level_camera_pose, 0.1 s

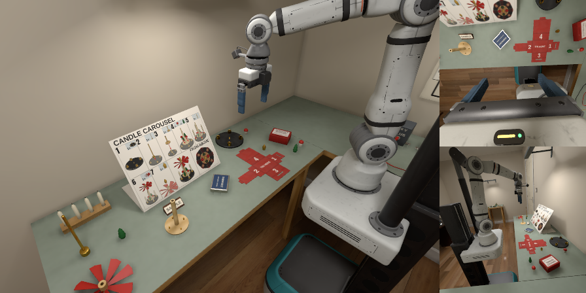R 109 327 710, 0 100 0, 70 0 71, 110. Base. Camera 725, 0 58 82, 100 1 0
R527582427500600500570500571110 B500500500

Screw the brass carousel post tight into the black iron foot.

B501500503
